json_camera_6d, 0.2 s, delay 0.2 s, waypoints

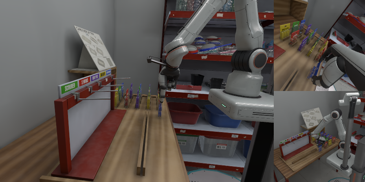R 138 34 848, -10 96 25, 10 -24 97, 43, tips 21 23 177, 21 109 178, 9 64 89, -14 60 80, -31 59 73. Base. Camera 356, 4 -97 -24
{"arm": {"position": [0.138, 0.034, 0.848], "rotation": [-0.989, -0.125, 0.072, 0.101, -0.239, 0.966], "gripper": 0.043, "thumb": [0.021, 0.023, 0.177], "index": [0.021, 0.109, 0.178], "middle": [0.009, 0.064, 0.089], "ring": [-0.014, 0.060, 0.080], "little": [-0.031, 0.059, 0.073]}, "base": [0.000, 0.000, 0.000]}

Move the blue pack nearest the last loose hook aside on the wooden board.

{"arm": {"position": [0.138, 0.034, 0.848], "rotation": [-0.989, -0.126, 0.072, 0.101, -0.239, 0.966], "gripper": 0.050, "thumb": [0.021, 0.018, 0.177], "index": [0.021, 0.114, 0.178], "middle": [0.009, 0.064, 0.089], "ring": [-0.014, 0.061, 0.079], "little": [-0.030, 0.059, 0.073]}, "base": [0.000, 0.000, 0.000]}
